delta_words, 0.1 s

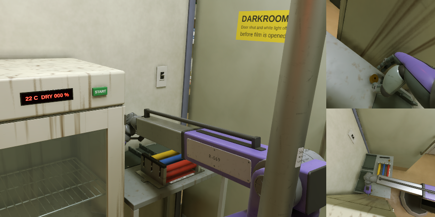R -195 611 1167, 0 100 0, -77 0 -63, 41, tips 15 19 122, 24 75 123, 7 76 123, -9 32 78, -18 32 70. Base. Camera 652, 1 26 96, 100 -5 0

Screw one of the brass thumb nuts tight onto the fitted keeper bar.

R down 19 near 1 tipaway 0t500500500i500500500m500500500r500500499l501500500 B500500500
